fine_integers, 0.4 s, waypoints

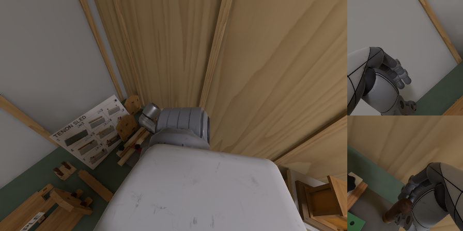R 245 -645 928, 1 0 -100, -35 -94 0, 23, tips 15 31 133, 26 70 135, 6 71 135, -11 47 60. L 693 118 1202, 33 -23 -91, -75 52 -41, 32, tips 15 -27 134, 25 -75 135, 7 -74 135, -11 -75 131. Base. Head -81 46. Camera 69 -81 1590, 10 -69 -72, -99 -16 0
24546,-64538,92845,-30899,5519,-88,2332,1545,3118,13326,2583,7010,13460,635,7130,13453,-1065,4711,6010,69333,11758,120176,-13421,25677,-5418,3165,1462,-2667,13426,2464,-7476,13514,685,-7429,13499,-1142,-7518,13110,0,0,0,-14151,8001

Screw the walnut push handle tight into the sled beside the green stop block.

24303,-64451,92850,-30521,7156,82,933,1694,6663,11778,2262,5292,12894,572,5217,12612,-1063,4645,6042,69219,11741,120243,-13452,25649,-5423,3063,1486,-2717,13430,2464,-7478,13512,686,-7431,13500,-1141,-7521,13107,-12,-11,1,-14130,8004
